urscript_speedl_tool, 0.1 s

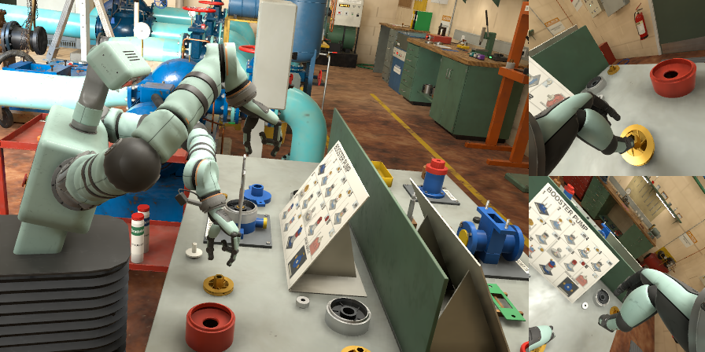R 28 335 1026, 0 100 1, 100 0 3, 25, tips 13 13 104, 13 64 105, 5 37 62. L -41 611 1038, -11 96 -24, -92 -1 39, 21, tips 13 -16 105, 13 -63 105, 5 -37 62. Base. Camera 690, 4 36 93, 99 -10 0

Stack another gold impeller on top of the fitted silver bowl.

speedl(in_tool([0.004, -0.001, -0.001, 0.00, 0.00, 0.00]), a=5) # right
rq_move(178) # right
set_thumb([0.000, 0.000, 0.000]) # right
set_index([0.000, 0.000, 0.000]) # right
set_middle([0.000, 0.000, 0.000]) # right
speedl(in_tool([0.000, 0.000, 0.000, 0.00, 0.00, 0.00]), a=5) # left
rq_move(186) # left
set_thumb([0.000, 0.000, 0.000]) # left
set_index([0.000, 0.000, 0.000]) # left
set_middle([0.000, 0.000, 0.000]) # left
set_base([0.000, 0.000, 0.00])
